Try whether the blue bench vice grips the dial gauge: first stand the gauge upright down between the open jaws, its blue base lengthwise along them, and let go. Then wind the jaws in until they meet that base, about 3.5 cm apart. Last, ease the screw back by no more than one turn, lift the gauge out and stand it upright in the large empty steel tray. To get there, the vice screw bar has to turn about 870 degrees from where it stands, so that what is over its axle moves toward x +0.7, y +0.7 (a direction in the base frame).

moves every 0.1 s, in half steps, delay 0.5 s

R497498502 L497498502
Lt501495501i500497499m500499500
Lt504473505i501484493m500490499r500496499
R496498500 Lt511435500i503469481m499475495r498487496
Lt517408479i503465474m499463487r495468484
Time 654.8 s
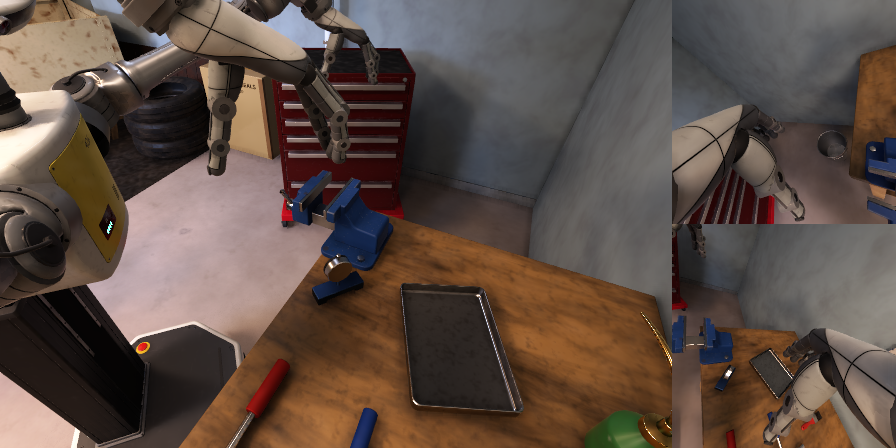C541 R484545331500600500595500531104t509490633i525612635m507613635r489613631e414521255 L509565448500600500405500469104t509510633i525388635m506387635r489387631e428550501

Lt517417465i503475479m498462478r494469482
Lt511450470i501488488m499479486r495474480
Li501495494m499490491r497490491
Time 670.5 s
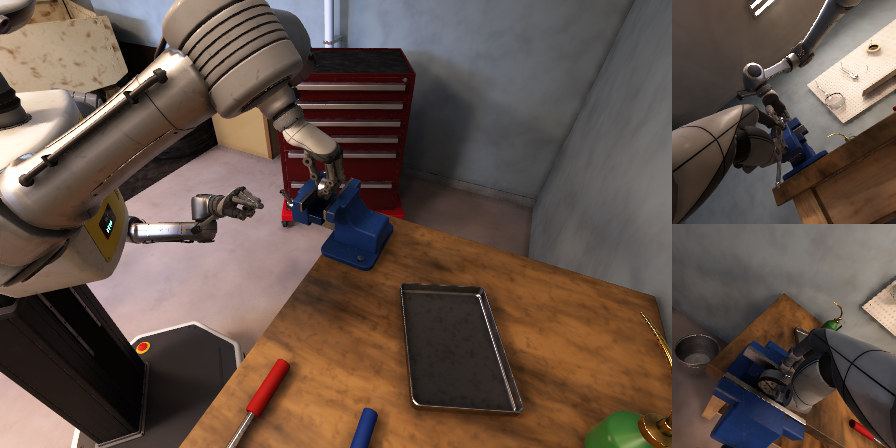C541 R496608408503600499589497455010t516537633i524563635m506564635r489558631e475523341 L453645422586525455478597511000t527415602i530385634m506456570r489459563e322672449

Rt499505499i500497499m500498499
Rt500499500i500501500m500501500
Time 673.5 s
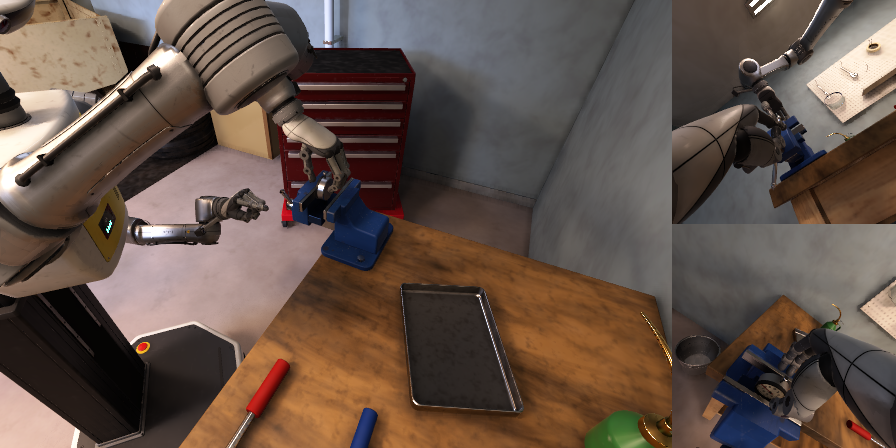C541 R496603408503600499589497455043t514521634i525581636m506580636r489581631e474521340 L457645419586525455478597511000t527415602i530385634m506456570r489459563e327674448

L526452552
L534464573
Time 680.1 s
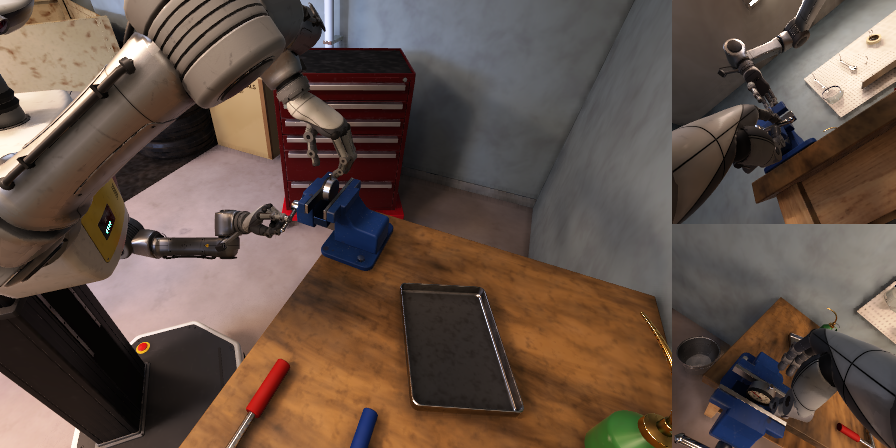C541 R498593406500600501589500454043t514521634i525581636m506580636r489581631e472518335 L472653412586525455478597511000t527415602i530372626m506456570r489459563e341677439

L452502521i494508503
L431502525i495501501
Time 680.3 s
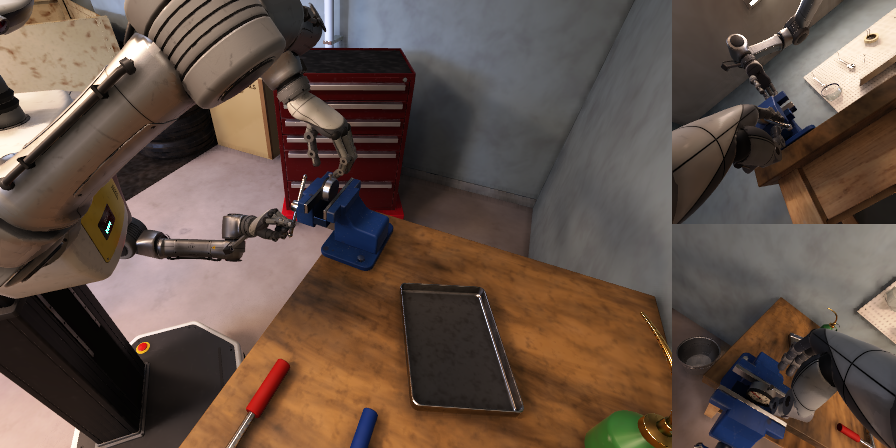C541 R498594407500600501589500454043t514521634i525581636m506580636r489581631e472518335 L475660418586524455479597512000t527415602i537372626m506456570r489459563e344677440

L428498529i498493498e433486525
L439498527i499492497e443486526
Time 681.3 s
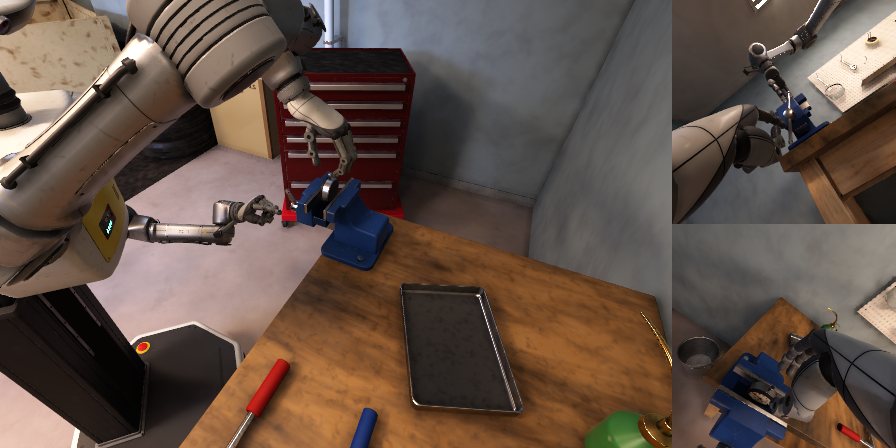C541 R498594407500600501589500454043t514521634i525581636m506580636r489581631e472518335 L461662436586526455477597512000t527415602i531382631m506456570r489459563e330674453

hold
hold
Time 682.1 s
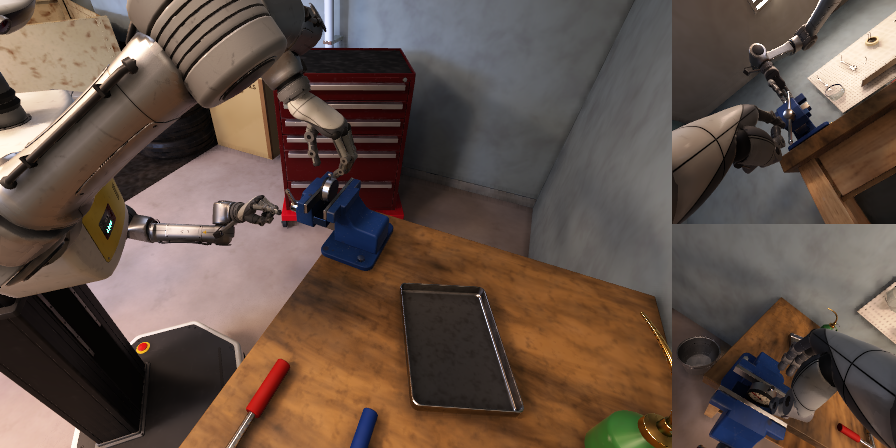C541 R499594407500600501589500454043t514521634i525581636m506580636r489581631e472518335 L461662436586526455478597512000t527415602i531381631m506456570r489459563e330674452

Rt501506500i500494500m500494500r500496500
Rt501505500i500494500m500494500r500496500
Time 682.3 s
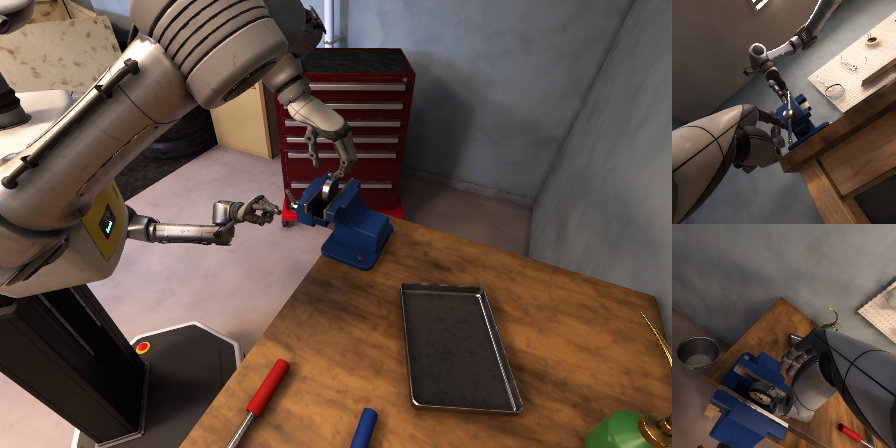C541 R499595407500600501589500454042t514522634i525580636m506580636r489581631e473519336 L461662436586526455478597512000t527415602i531381631m506456570r489459563e330674453

Rt501505500i500494500m500494500r500496500
Rt501505500i500494500m500494500r500496500
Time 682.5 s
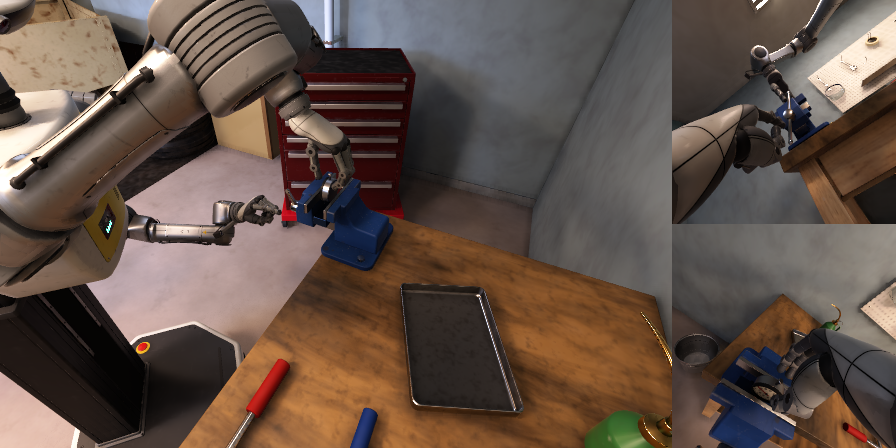C541 R499603406500600500589500454033t514525635i525575636m506575636r489577631e475522338 L461662436586526455477597512000t527415602i531381631m506456570r489459563e330674453

Rt501505500i500494500m500494500r500496500
Rt501505499i500497499m500498499r500495500
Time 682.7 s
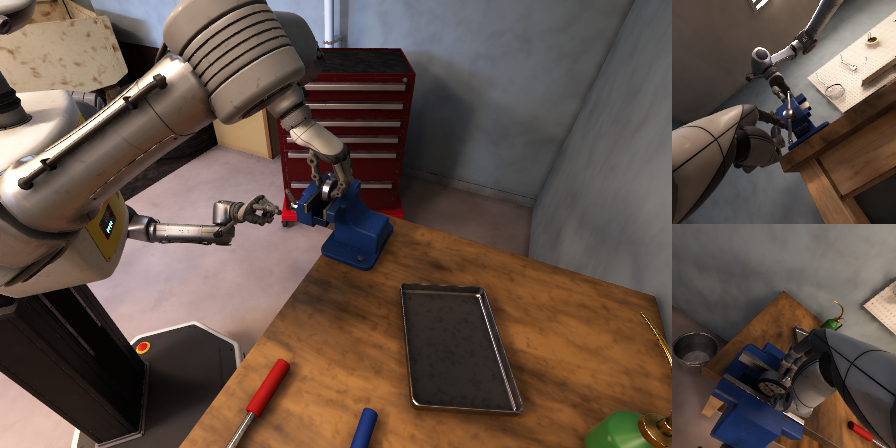C541 R499607406500600499589500454028t515527635i525572636m506572636r489575631e476524339 L461662436586526455477597512000t527415602i531381631m506456570r489459563e330674453

Rt502515495i499493497m500496498r500493500
Rt503525490i498488494m500494496r500491500
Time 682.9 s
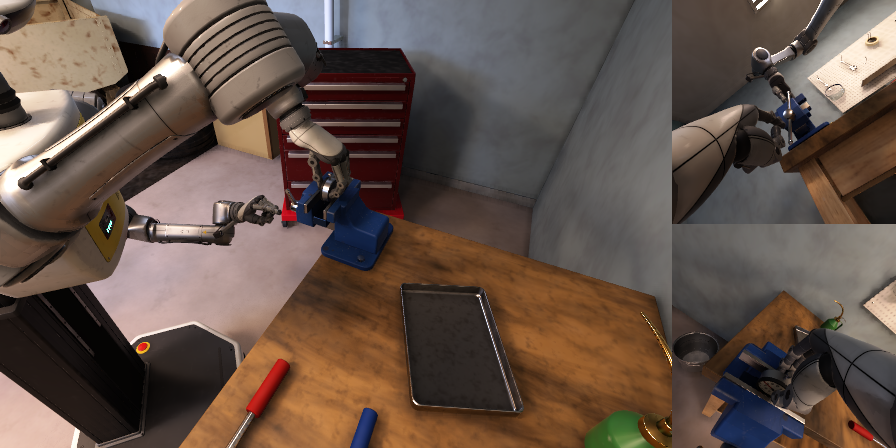C541 R498608406500600499589499454019t515532635i525567636m506567636r489572631e476524339 L461662436586526455478597512000t527415602i531381631m506456570r489459563e330674453

Rt503526490i497485494m500492496
Rt503525490i497484494m500490495r500496500
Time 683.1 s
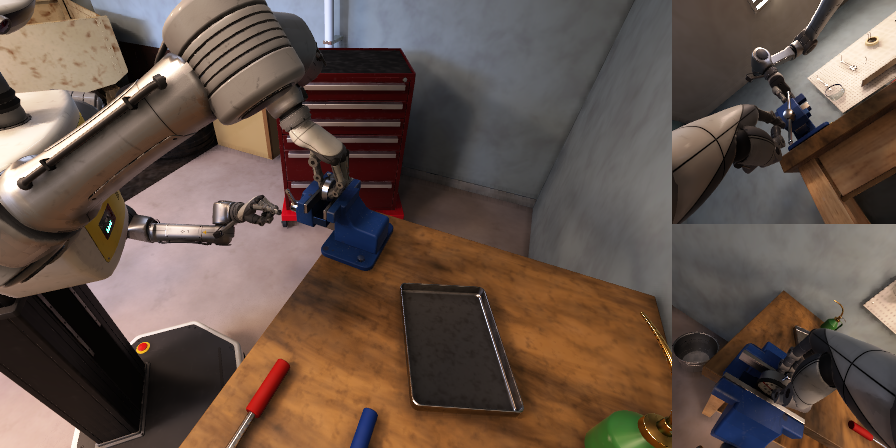C541 R498607406500600499589500454014t516534635i525564636m506564636r489569631e476524339 L461662436586526455478597512000t527415602i531381631m506456570r489459563e330674453

Rt502524491r500497500
Rt502524491
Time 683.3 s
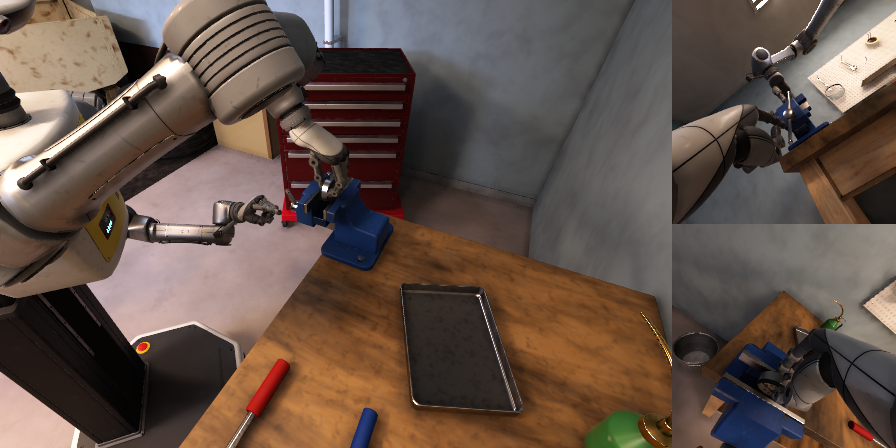C541 R498607406500600499589500454013t516534635i525562636m506563636r489567631e476524339 L461662436586526455478597512000t527415602i531381631m506456570r489459563e330674452

Rt502525491m499490496r500499500
Rt502525491
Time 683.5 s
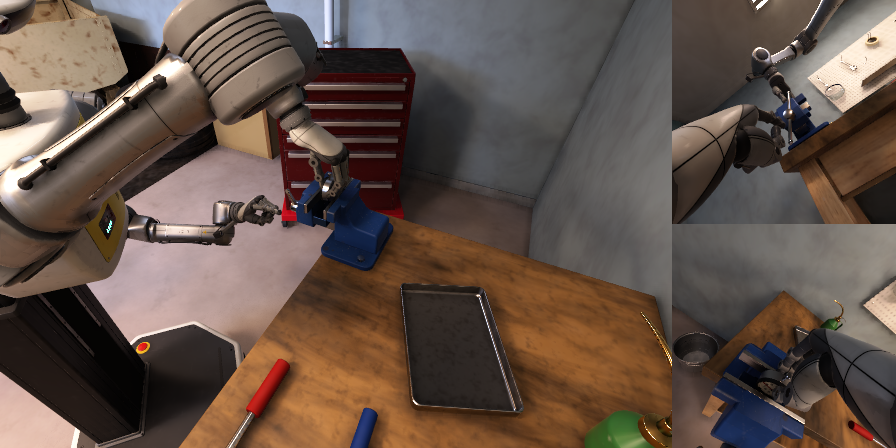C541 R498608406500600499589500454011t516536634i525563636m506564636r489561631e476524339 L461662436586526455478597512000t527415602i531381631m506456570r489459563e330674452

Rt502525490
Rt502525491
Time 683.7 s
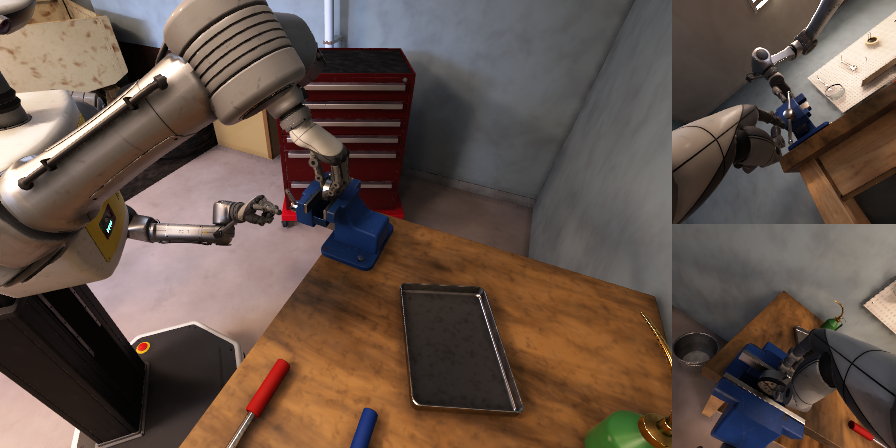C541 R498608406500600499589499454010t516537634i524563636m507564636r489558631e476524339 L461662436586526455478597512000t527415602i531381631m506456570r489459563e330674452

R499496498t502525491
R497488499501498497500t502525491
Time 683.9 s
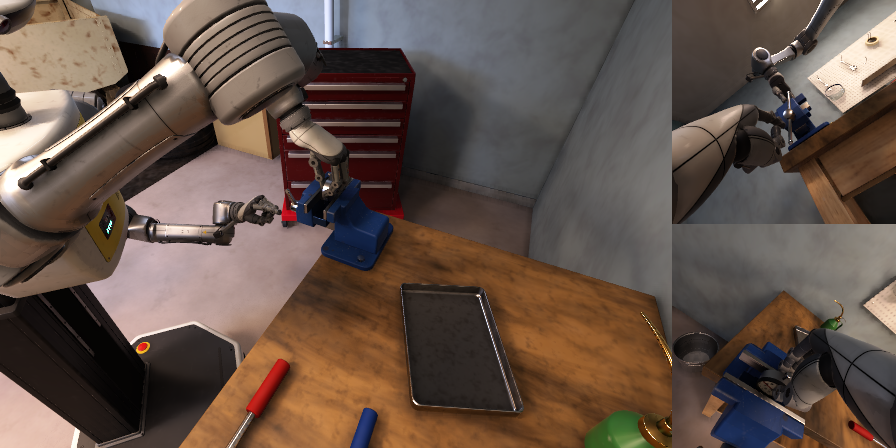C541 R498608406500600499589499454010t516536634i524563636m507563636r489556631e476524339 L461662436586526455478597512000t527415602i531381631m506456570r489459563e330674453

R497480499501498494500t502525490
R497482499t502525490
Rt502525490
R499494498t502524490
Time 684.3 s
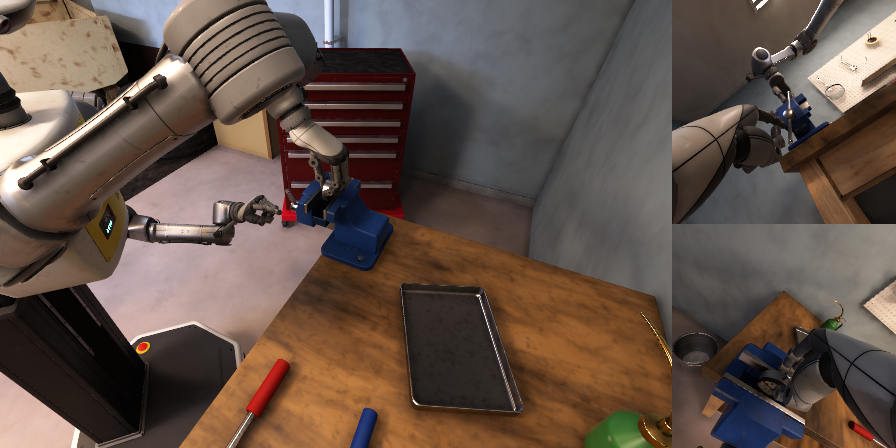C541 R498608406500600499589499454010t516537634i524563636m506563636r489556631e476524339 L461662436586526455478597512000t527415602i531381631m506456570r489459563e330674453

Rt502524490
Rt502524490
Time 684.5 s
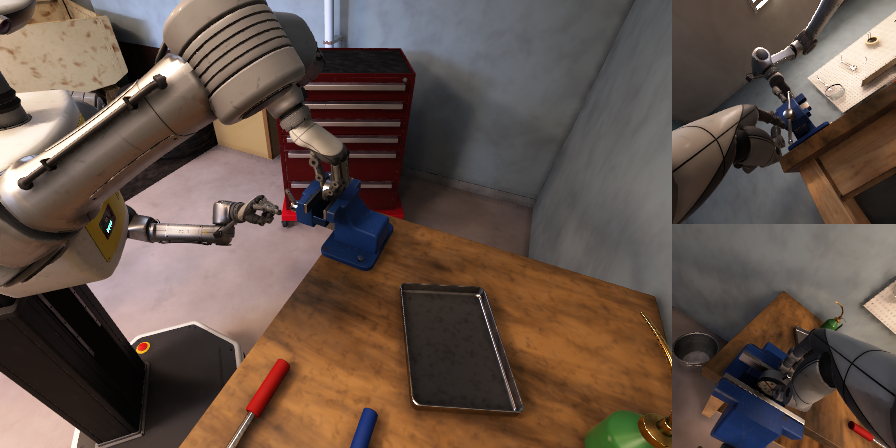C541 R498607406501600500589499454010t516537634i524563636m506563636r489556631e476523339 L461662436586526455477597512000t527415602i531381631m506456570r489459563e330674452

Rt502524491
Rt502524491
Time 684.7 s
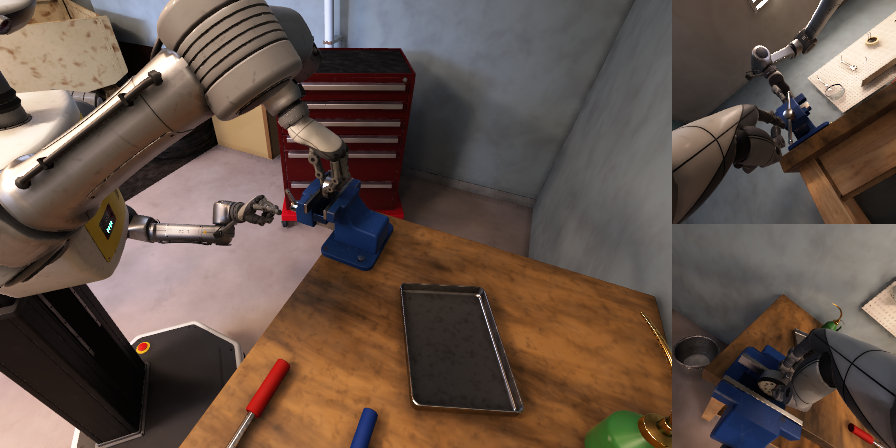C541 R498605406503600500589498455010t516537634i524563636m506564636r489556631e475522338 L461662436586526455478597512000t527415602i531381631m506456570r489459563e330674452

R499492498502498499500t502524491
R499488498t501524491
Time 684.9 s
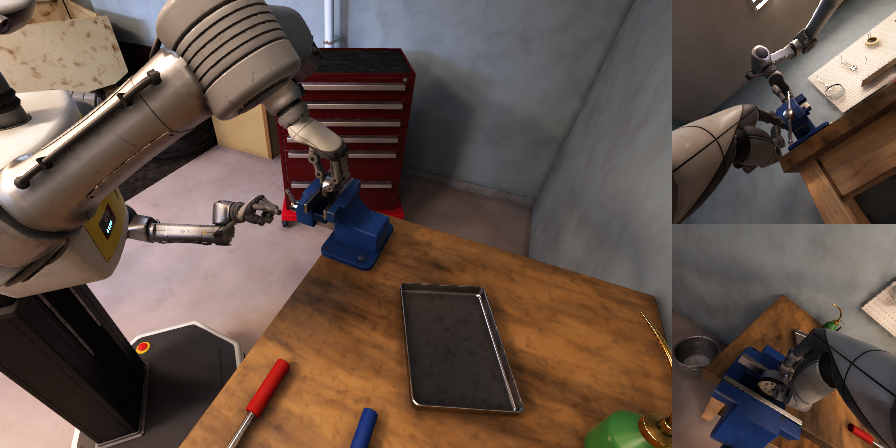C541 R498605407503600500589498455010t516537634i524563636m506564636r489556631e475522338 L461662436586526455478597512000t527415602i531381631m506456570r489459563e330674452

R498486497502500499500t501524491 L499498498
R496488498502500499500t501524491
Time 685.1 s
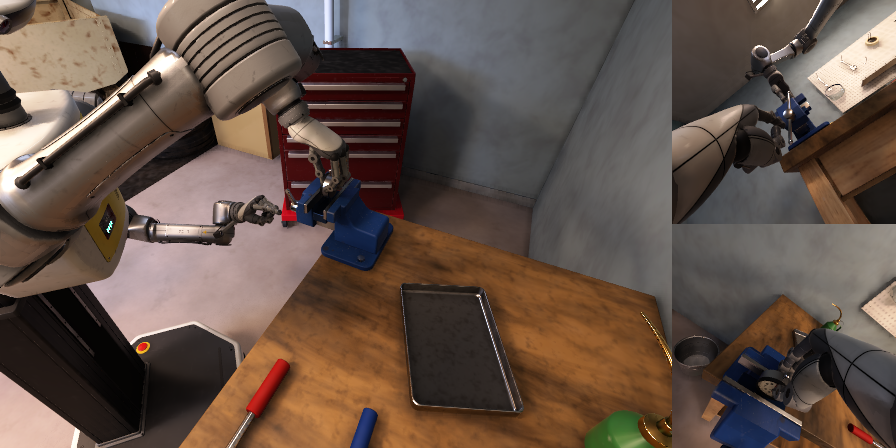C541 R498605407503600500589498455010t516537634i524563636m506563636r489556631e475522338 L461662436586526455478597512000t527415602i531381631m506456570r489459563e330674452

R497488499t501524491
R497488499t501524491
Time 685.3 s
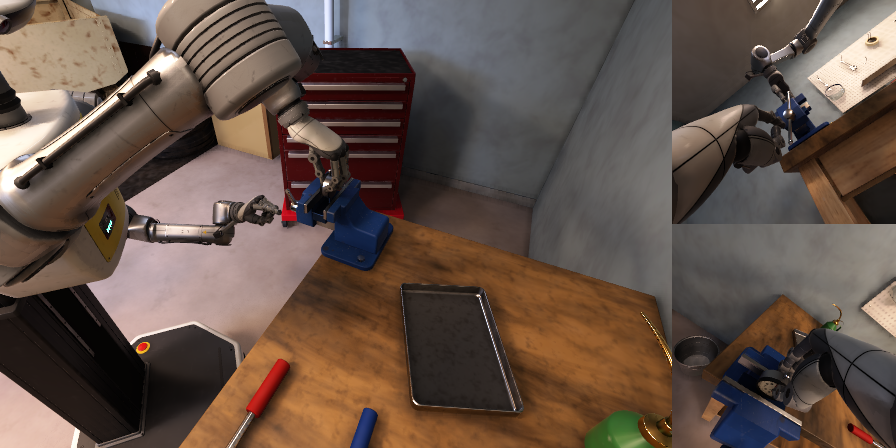C541 R498605406503600500589498455010t516537634i524563636m506563636r489556631e475522338 L461662436586526455478597512000t527415602i531381631m506456570r489459563e330674452

R499488498t501524491
R498490497t501524491
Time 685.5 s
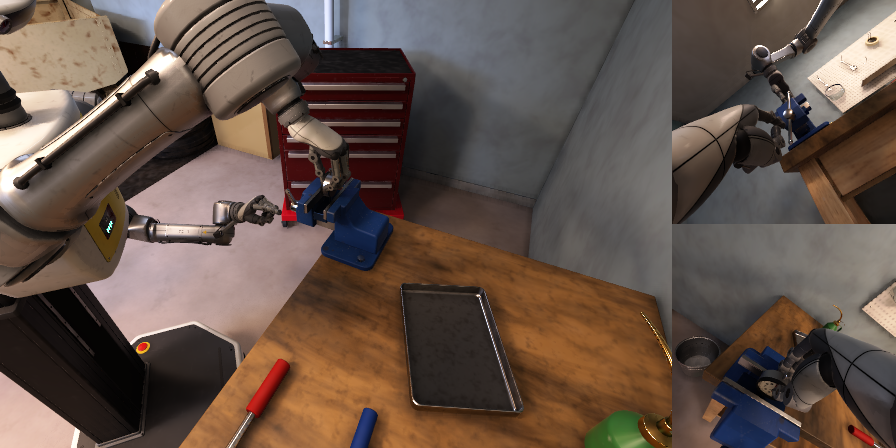C541 R499604407503600500589498455010t516537634i524563636m506563636r489556631e475522338 L461662436586526455478597512000t527415602i531381631m506456570r489459563e330674452

Rt501524491
Rt501524491
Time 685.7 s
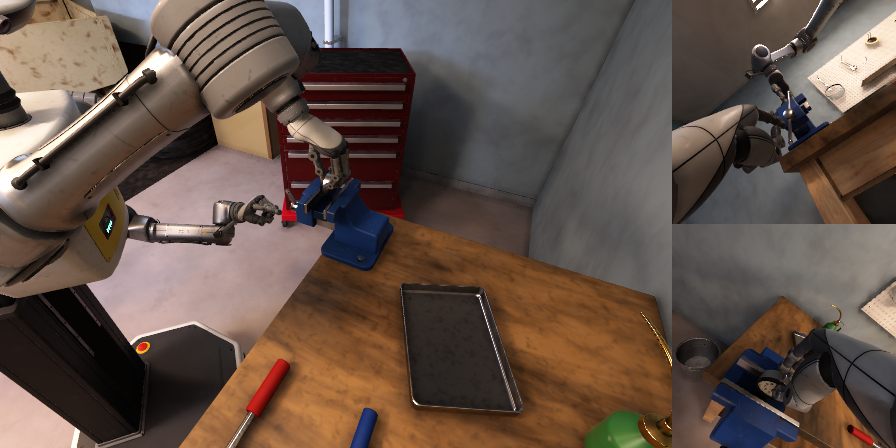C541 R498603406503600501589497455010t516537634i524563636m506563636r489556631e475521337 L461662436586526455478597512000t527415602i531381631m506456570r489459563e330674452

Rt501524491
Rt501524491
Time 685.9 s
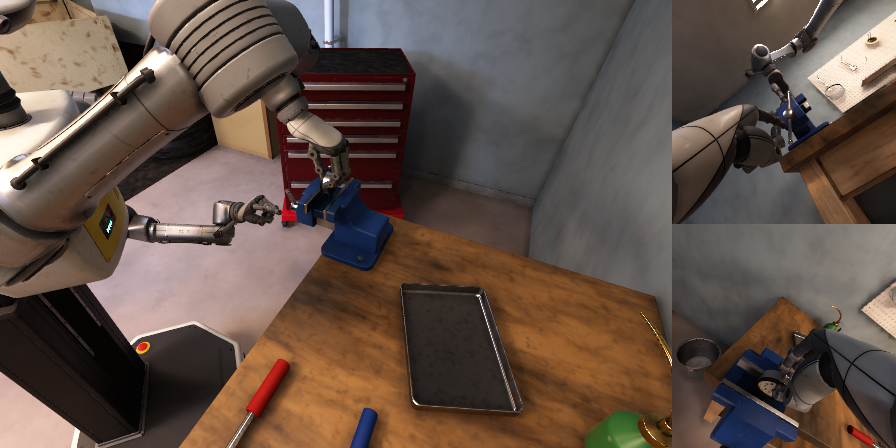C541 R498602407503600501589498455010t516537634i524563636m506563636r489556631e474521337 L461662436586526455478597512000t527415602i531381631m506456570r489459563e330674452

R497484499t501524491m500490495
R497462499t501524491
